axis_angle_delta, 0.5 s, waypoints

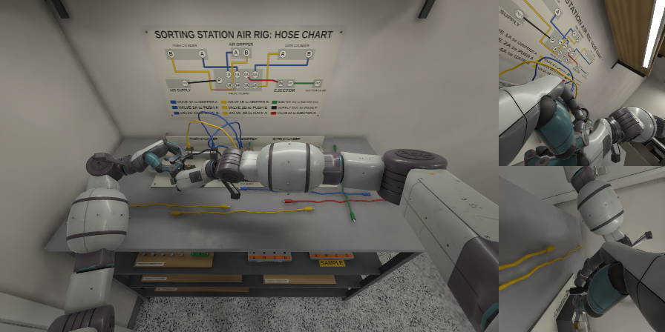R 610 234 93, 61 38 -69, -42 90 13, 15, tips 21 38 153, 33 74 155, 9 73 155. L 594 218 204, -33 -92 -20, -90 37 -21, 0, tips 24 -47 134, 28 -65 136, 9 -56 79. Base. Head 0 45. Camera 117 0 666, 71 0 -71, 0 -100 0

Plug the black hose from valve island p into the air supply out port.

right position: 0.0 0.0 0.0; gripper: 0.1; thumb: 0.0 0.9 -0.1; index: 0.0 -0.8 -0.1; middle: 0.0 -0.7 -0.1
left position: 0.0 0.0 0.0; gripper: 0.0; thumb: 0.4 -2.4 -1.5; index: 0.5 2.2 -1.6; middle: 0.0 0.0 0.0
base: 0.0 0.0 0.0
